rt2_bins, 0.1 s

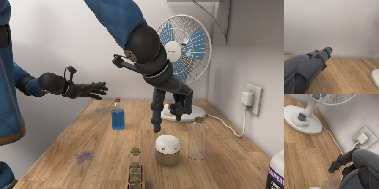R 346 -607 1017, 4 1 -100, 100 -8 4, 49, tips 17 1 124, 28 90 125, 6 44 75, -13 40 66. L 418 -207 972, 55 -58 -60, -74 -67 -4, 28, tips 58 -103 74, 33 -142 97, 6 -153 101, -22 -144 97. Camera -51 -906 1210, 68 69 -24, 71 -70 0

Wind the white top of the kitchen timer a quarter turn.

0 127 127 128 128 128 129 125 128 128 128 128 128 128 128 128 128 128 128 128 127 128 128 127 128 129 181 128 128 128 128 128 128 128 128 128 128 128 128
